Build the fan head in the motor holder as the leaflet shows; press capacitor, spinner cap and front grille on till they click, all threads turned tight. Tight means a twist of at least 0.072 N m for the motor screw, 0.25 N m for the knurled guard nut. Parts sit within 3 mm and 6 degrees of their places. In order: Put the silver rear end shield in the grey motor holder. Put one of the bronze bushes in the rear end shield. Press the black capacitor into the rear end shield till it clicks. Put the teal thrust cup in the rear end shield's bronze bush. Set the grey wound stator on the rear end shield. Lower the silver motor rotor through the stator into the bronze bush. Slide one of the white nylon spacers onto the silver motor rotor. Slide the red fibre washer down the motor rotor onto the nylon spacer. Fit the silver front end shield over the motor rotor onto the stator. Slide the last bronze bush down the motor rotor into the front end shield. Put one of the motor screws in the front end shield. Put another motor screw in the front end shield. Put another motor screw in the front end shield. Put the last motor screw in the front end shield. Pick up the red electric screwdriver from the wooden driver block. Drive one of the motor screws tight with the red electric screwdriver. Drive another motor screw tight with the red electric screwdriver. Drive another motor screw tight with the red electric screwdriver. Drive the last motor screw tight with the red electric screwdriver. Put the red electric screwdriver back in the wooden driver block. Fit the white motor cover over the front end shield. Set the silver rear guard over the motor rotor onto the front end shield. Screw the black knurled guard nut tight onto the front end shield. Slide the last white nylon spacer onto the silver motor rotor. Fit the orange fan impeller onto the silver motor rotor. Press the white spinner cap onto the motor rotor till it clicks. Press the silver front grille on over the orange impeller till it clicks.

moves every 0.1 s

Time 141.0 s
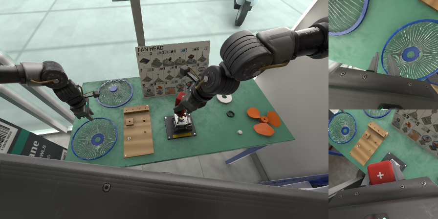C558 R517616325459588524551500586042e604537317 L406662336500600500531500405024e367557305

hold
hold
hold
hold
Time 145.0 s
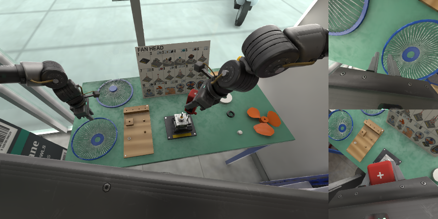C558 R528614326459588524551500586042e615535311 L406662336500600500531500405024e367557305

R500503499
R500503500
R500504500
R501506499
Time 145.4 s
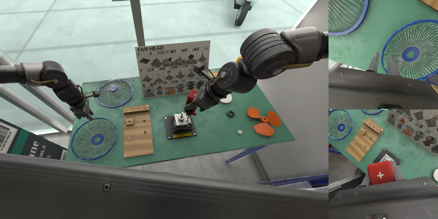C558 R528615327460588524551500586042e615537311 L406662336500600500531500405024e367557305

R500507499
R500508499
R500509500499500500500
hold
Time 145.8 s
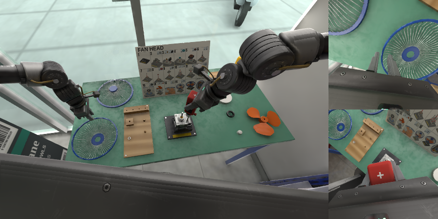C558 R528616327460588525551499586042e615537312 L406662337500600500531500405024e367557306

hold
hold
hold
hold
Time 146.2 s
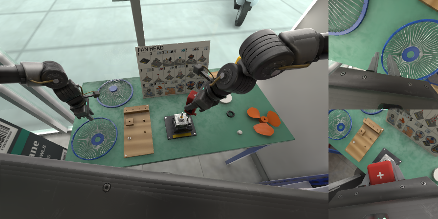C558 R528616327460588525551499586042e615537312 L406662336500600500531500405024e367557306

hold
hold
hold
hold
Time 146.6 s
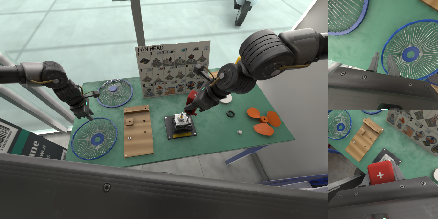C558 R528616327460588525551499586042e615537312 L406662336500600500531500405024e367557305

hold
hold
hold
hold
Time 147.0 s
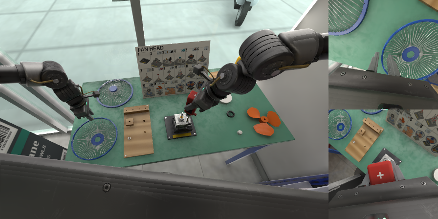C558 R528616327460588525551499586042e615537312 L406662336500600500531500405024e367557305

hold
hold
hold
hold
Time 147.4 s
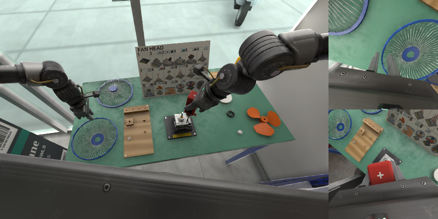C558 R528616327460588525551499586042e615538312 L406662336500600500531500405024e367557305

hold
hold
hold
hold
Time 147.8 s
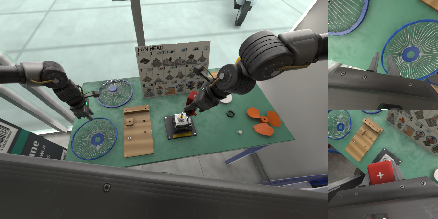C558 R528617327460588525551499586042e615538312 L406662336500600500531500405024e367557305

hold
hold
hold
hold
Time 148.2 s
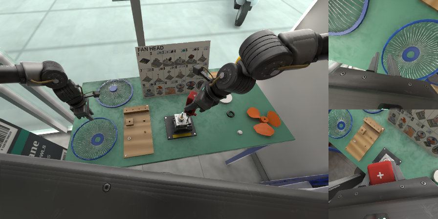C558 R528617327460588523549499587042e615538311 L406662336500600500531500405024e367557305

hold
R500503500499500501500
R500500499499497501500
R500498499499496500500
